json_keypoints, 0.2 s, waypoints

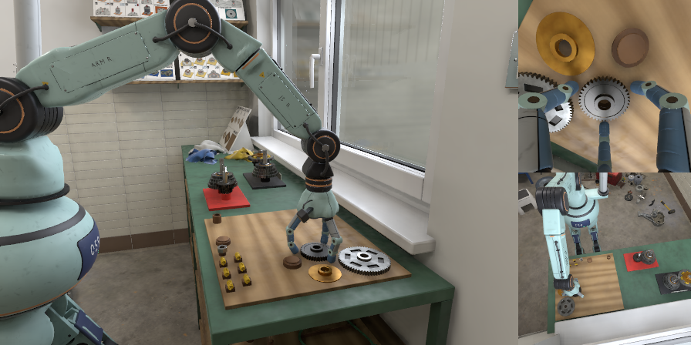R 570 -92 24, 0 1 -100, -26 97 0, 85, tips 0 -51 146, 44 25 147, -44 25 147. Base. Camera 257 -753 403, 25 93 -26, 97 -26 -2
{"arm": {"points": [570.0, -92.3, 143.7, 583.6, -142.4, 23.5, 556.5, -40.9, 24.0], "thumb": [0.0, -50.6, 146.4], "index": [43.7, 25.2, 146.6], "middle": [-44.0, 24.9, 146.9]}, "base": [0.0, 0.0, 0.000]}

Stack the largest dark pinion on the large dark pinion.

{"arm": {"points": [570.0, -92.1, 142.7, 583.3, -141.3, 22.5, 556.8, -42.0, 22.9], "thumb": [0.0, -47.6, 146.4], "index": [41.2, 23.8, 146.7], "middle": [-41.5, 24.0, 146.9]}, "base": [-0.1, 0.2, 0.000]}
